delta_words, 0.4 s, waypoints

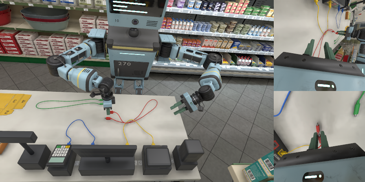R -114 740 579, 3 99 -10, -18 10 98, 11. L 288 662 558, -77 61 -17, -63 -71 32, 34. Base. Camera 1665, 6 68 73, 100 -9 0

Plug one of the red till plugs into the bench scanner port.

R right 115 up 16 near 22 tipnear 15 ccw 20 tipright 5 close 11 L right 0 B500500500
